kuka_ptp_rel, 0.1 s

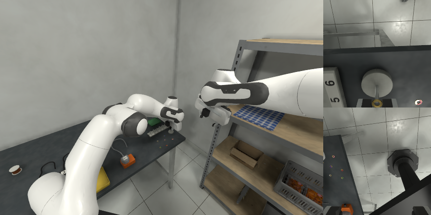R joints 21 -4 3 118 5 64 69, 548 -128 310, 0 9 -100, -73 -68 -6, 80. L joints 18 51 4 73 -4 55 -200, 760 95 47, 0 0 -100, -68 -74 0, 12. Camera -75 17 739, 85 16 -51, 19 -98 0

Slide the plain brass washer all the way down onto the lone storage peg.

L: PTP_REL {A1 -0.01, A2 0.14, A3 0.01, A4 -0.03, A5 -0.02, A6 -0.11, A7 0.01}
L: GRIP(11.0)
